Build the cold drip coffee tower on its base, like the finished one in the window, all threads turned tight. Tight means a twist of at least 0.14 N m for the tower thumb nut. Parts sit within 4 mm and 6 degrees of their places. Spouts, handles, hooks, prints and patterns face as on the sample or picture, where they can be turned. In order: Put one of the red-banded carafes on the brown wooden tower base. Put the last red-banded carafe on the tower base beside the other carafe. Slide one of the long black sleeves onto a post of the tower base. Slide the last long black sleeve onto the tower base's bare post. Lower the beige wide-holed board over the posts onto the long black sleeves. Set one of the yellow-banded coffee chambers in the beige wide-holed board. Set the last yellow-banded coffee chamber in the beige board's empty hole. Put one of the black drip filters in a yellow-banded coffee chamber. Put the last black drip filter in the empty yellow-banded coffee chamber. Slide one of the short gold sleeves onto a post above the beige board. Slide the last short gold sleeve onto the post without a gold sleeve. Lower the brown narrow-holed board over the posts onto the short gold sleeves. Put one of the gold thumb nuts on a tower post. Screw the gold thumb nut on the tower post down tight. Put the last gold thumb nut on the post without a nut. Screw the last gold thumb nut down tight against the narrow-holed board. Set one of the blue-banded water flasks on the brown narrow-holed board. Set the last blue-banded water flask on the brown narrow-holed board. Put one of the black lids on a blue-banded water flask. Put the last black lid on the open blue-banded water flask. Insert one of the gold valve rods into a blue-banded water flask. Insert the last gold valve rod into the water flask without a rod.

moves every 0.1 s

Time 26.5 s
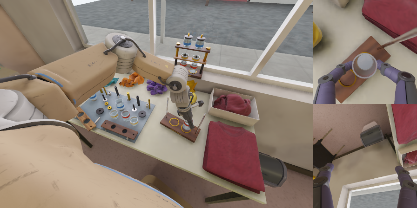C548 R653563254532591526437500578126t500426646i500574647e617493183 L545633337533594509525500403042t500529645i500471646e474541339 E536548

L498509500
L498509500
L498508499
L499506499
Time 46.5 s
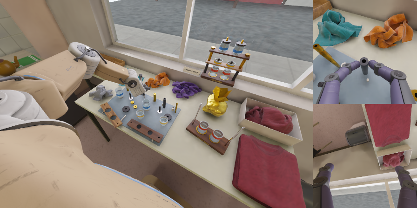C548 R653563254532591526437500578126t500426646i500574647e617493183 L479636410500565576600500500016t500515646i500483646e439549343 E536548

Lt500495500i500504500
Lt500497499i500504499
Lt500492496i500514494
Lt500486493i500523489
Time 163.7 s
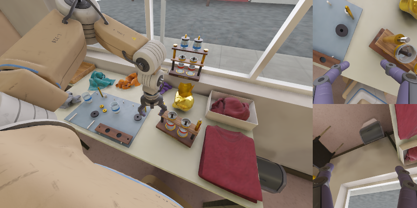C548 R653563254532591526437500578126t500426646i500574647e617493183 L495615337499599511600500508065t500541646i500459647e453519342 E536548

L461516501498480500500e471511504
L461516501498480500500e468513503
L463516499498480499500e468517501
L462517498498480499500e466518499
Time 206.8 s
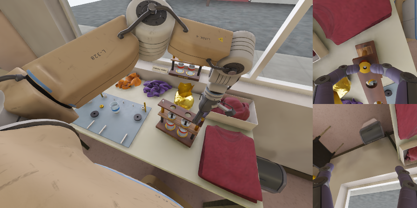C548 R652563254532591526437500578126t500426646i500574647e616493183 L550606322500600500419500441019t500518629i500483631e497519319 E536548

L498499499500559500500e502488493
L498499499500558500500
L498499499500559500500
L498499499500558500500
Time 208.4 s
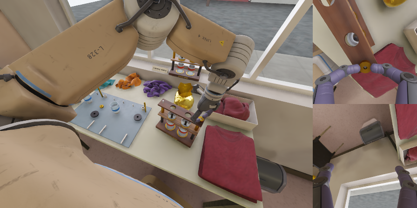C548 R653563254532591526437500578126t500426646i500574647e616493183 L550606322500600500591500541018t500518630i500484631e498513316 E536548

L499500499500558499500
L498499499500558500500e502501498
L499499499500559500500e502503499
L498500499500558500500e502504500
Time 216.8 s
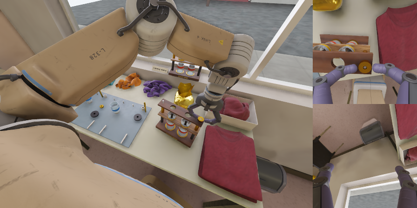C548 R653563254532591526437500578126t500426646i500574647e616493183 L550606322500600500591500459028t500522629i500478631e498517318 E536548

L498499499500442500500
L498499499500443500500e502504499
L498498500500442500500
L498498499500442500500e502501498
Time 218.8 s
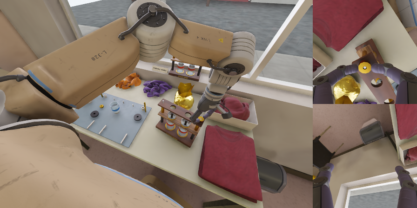C548 R653563254532591526437500578126t500426646i500574647e616493183 L550606322500600500417500444022t500519630i500481631e498520319 E536548

L498499500500463500500t500502500i500502499
L498499499500485499500t500498497i500507495
Lt500493495i500513492
L498499499500500500500t500490494i500517490
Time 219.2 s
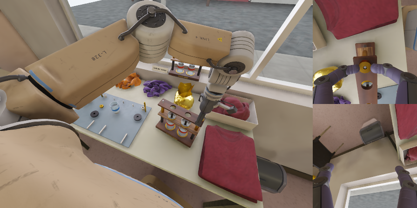C548 R652563254532591526437500578126t500426646i500574647e616493183 L550606322500600500440500420019t500518629i500483630e497521320 E536548

Lt500492496i500515492
L498499499500500500500t500491496i500517492
L498499499500502500500
L498499499500513500500
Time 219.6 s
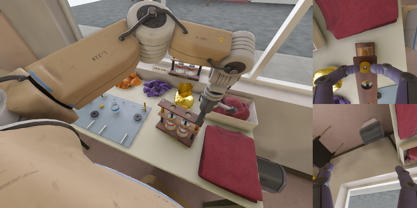C548 R652563254532591526437500578126t500426646i500574647e616493183 L550606322500600500439500420018t500518629i500483630e498521320 E536548

L498499499500525500500i500517491
L498499499500531500500
L498499499500532500500e501492496
L498499499500533500500
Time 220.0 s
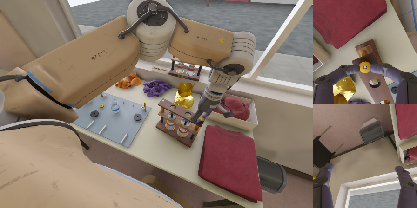C548 R652563254532591526437500578126t500426646i500574647e616493183 L550606322500600500413500450018t500518629i500483630e498519319 E536548

L498499499500534500500
L498499499500534500500
L497499499500533500500
L497499499500533500500
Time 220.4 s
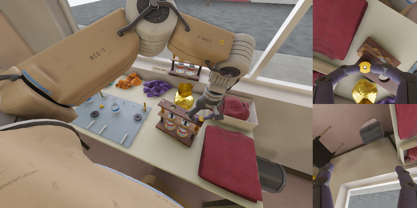C548 R652563254532591526437500578126t500426646i500574647e616493183 L550606322500600500400500496018t500518629i500483630e498516318 E536548

L498500499500534500500
L498499499500534500500
L497499499500533500500
L497500499500533500500
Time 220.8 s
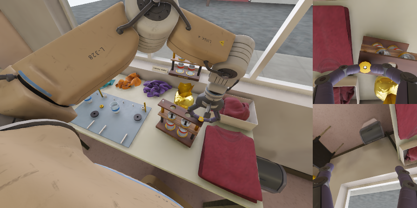C548 R652563254532591526437500578126t500426646i500574647e616493183 L550606322500600500410500544018t500518629i500483630e498514316 E536548

L498500499500534500500
L498499499500534500500e501502499
L498499499500534500500
L497500499500534500500e501504501
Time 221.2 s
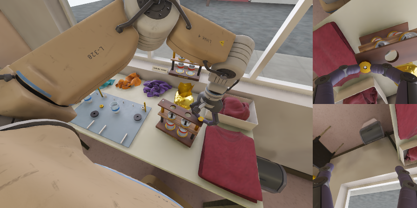C548 R652563254532591526437500578126t500426646i500574647e616493183 L550606322500600500441500581018t500518629i500483630e498513316 E536548

L497500499500534500500
L498500500500533500500e500503501
L498500500500533500500
L498499500500534500500e501503500
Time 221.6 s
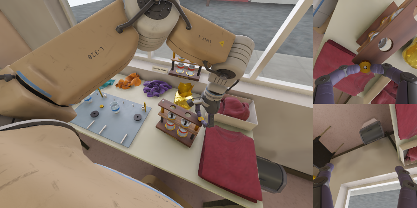C548 R652563254532591526437500578126t500426646i500574647e616493183 L550606322500600500485500599018t500518629i500483630e498513316 E536548

L498499500500534500500
L498500500500533499500
L498500499500533499500e501501499
L498500500500534500500e501505501
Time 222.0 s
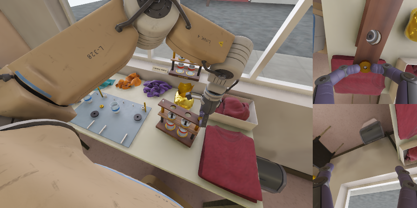C548 R653563254532591526437500578126t500426646i500574647e616493183 L550606322500600500533500594018t500518629i500484630e498512316 E536548

L498500500500534500500
L498500500500534500500e502502499
L498499500500535500500
L498499500500534500500e501503500
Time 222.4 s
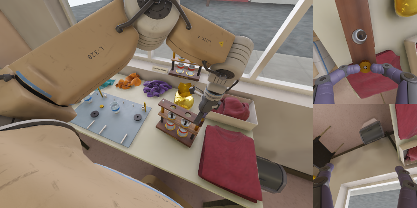C548 R653563254532591526437500578126t500426646i500574647e616493183 L550606322500600500574500567018t500518629i500484630e498513316 E536548

L498500500500534500500
L498500500500533500500e502504500
L498499499500499500500e502502499
hold
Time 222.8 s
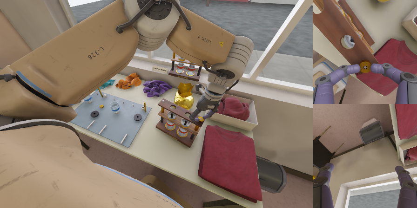C548 R653563254532591526437500578126t500426646i500574647e616493183 L550606322500600500591500542018t500518629i500484630e498513316 E536548

hold
hold
hold
L498499500500500500500
L498500500500502500500t500485491i500523485
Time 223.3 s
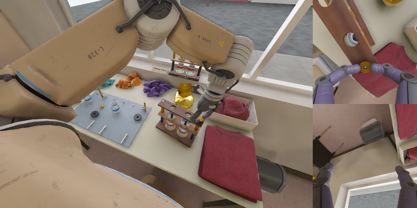C548 R653563254532591526437500578126t500426646i500574647e616493183 L550606322500600500588501548018t500518629i500484630e498513316 E536548

L498500500500506500500t500484490i500525483
L498501500500511500500t500482490i500526483e502507501
L498501500500513500500
L498500499500514500500
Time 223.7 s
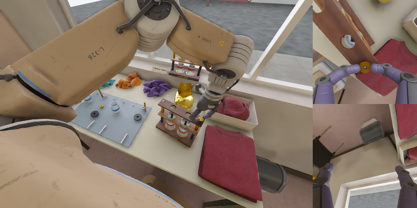C548 R653563254532591526437500578126t500426646i500574647e616493184 L550606322500600500594501535018t500518629i500483630e498514316 E536548

L498501499500514500500i500527482
L498501499500514500500
L498501499500511500500
L498501499500508500500e501505501
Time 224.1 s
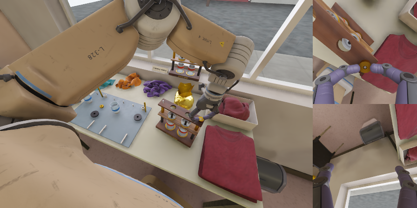C548 R653563254532591526437500578126t500426646i500574647e616493184 L550606322500600500598500519018t500518630i500483630e498513316 E536548

L498501499500506500500
L498501499500505500500
L498501499500505500500
L498501499500506500500
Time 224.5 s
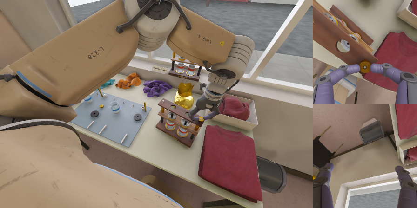C548 R653563254532591526437500578126t500426646i500574647e616493184 L550606322500600500599500513018t500518630i500483630e498513316 E536548

L498501499500506500500
L498501499500505500500
L498501499500506500500
L498501499500506500500
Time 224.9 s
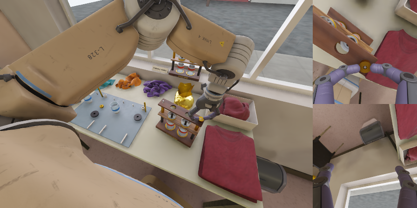C548 R653563254532591526437500578126t500426646i500574647e616493183 L550606322500600500600500506018t500518630i500483630e498513316 E536548

L498501499499506500500
L498501499499505500500
L498501499500506500500
L498501499500506500500
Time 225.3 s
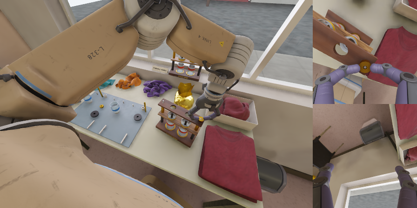C548 R653563254532591526437500578126t500426646i500574647e616493183 L550606322500600500600500500018t500518630i500483630e498513316 E536548

L498501499500506500500e502506501
L498501499500506500500
L498501499500506500500
L498501499500506500500
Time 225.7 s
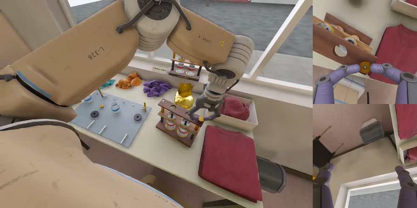C548 R653563254532591526437500578126t500426646i500574647e616493184 L550606322500600500600500493018t500518630i500483630e498513316 E536548

L498501499500506500500
L498501499500506500500
L498501499500505500500
L498501499500506500500
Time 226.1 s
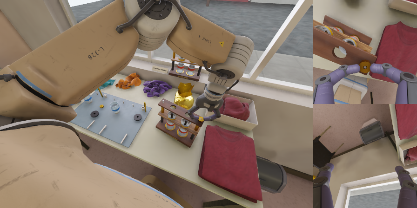C548 R653563254532591526437500578126t500426646i500574647e616493184 L550606322500600500599500487018t500518630i500483630e498513316 E536548

L498501499500506500500
L498501499500506500500
L498499500500499500500
hold
